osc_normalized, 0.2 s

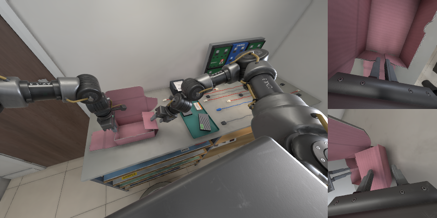R 477 -137 82, 35 48 -80, -11 -83 -55, 52. L 517 97 76, 1 0 -100, -99 14 -1, 14. Base. Camera 119 -32 606, 60 -25 -76, -39 -92 0

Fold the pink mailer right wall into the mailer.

[0.021, 0.149, -0.005, -0.139, -0.024, -0.024, 0.17, -0.004, -0.010, -0.033, -0.018, -0.084, 0.001, 0.78, 0.000, 0.000, 0.000]
